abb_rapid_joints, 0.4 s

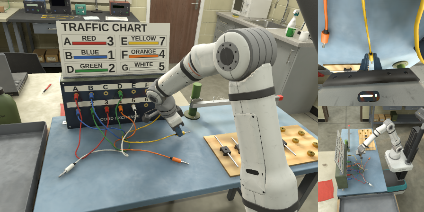R joints -12 23 110 -33 56 121, 540 -2 902, 1 -46 -89, 100 4 0, 13. Torso joints 407. Base. Camera -108 362 1464, 79 -33 -52, -34 -94 8
MoveAbsJ [-11.9,23.5,110.3,-33.0,56.3,120.9], vmax, fine, tool0;
g_MoveTo 13.0;
Set_torso [407.0];
Set_base [0.0,0.0,0.0];

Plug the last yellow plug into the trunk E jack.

MoveAbsJ [-15.6,16.1,110.0,-34.0,53.8,98.8], vmax, fine, tool0;
g_MoveTo 0.0;
Set_base [0.1,0.0,0.0];
